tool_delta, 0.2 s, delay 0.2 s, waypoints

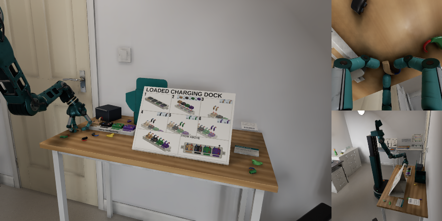R -459 447 1140, 1 100 0, -98 1 -21, 34, tips 0 -25 137, 22 13 137, -22 13 137. Base. Camera 446, 1 27 96, 100 -3 0

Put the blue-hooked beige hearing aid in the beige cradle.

R500500500500500500490t500505500i496497500m504497500 B500500500
